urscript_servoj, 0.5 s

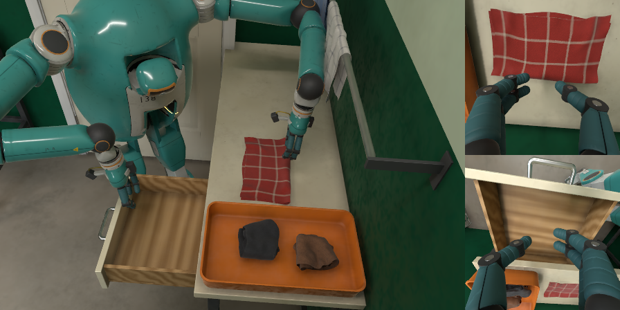R joints 57 78 -67 137 68 -68 -73, 317 -216 856, 12 15 -98, -85 53 -2, 34, tips 0 -26 145, 12 25 146, -12 26 146. L joints 74 67 -72 98 93 -76 3, 461 252 881, -4 -12 -99, -74 67 -5, 40, tips 0 29 145, 12 -28 146, -12 -28 147. Torso joints 482. Base. Camera 1002 -461 1760, -51 46 -72, 63 78 4
servoj([0.9941, 1.3581, -1.1619, 2.3930, 1.1834, -1.1874, -1.2820]) # right
rq_move(186) # right
set_thumb([0.000, -0.026, 0.145]) # right
set_index([0.012, 0.025, 0.146]) # right
set_middle([-0.012, 0.026, 0.146]) # right
servoj([1.2939, 1.1706, -1.2549, 1.7111, 1.6240, -1.3245, 0.0516]) # left
rq_move(174) # left
set_thumb([0.000, 0.029, 0.145]) # left
set_index([0.012, -0.028, 0.146]) # left
set_middle([-0.012, -0.028, 0.147]) # left
set_torso([0.482])
set_base([0.000, 0.000, 0.0000])

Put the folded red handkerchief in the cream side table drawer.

servoj([1.1864, 1.0285, -1.1538, 2.2369, 1.2565, -1.4114, -1.0905]) # right
rq_move(183) # right
set_thumb([0.000, -0.027, 0.145]) # right
set_index([0.012, 0.026, 0.147]) # right
set_base([0.000, 0.000, 0.0004])
